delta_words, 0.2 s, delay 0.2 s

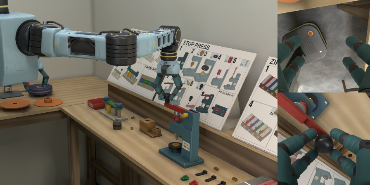R 109 417 1459, 0 100 0, -97 0 25, 18, tips 18 -17 131, 19 17 131, -19 17 131, -19 -17 131. L -480 493 1858, 0 100 1, 92 0 39, 62, tips 19 39 131, 19 -39 131, -19 -39 131, -19 40 131. Base. Camera 1432, 0 27 96, 100 -1 0

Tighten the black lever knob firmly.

R right 0 ccw 60 open 1t500500500i500500500m500500500r500500500 L right 0 open 1t500500500i500500500m500500500r500500500
